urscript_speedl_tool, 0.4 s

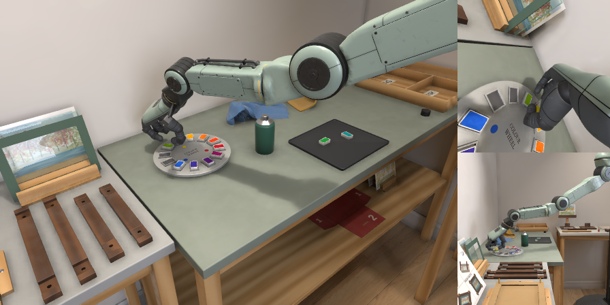R -199 501 879, 17 95 25, -90 4 44, 17, tips 23 31 129, 23 82 131, 8 52 87, -13 49 77. Base. Camera 530, -2 53 85, 100 5 0

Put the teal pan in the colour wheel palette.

speedl(in_tool([-0.171, -0.054, -0.025, 0.05, -0.02, 0.16]), a=5)
rq_move(217)
set_thumb([0.000, 0.000, 0.000])
set_index([0.000, 0.000, 0.000])
set_middle([0.000, -0.002, 0.003])
set_ring([0.000, -0.002, 0.003])
set_base([0.000, 0.000, 0.000])
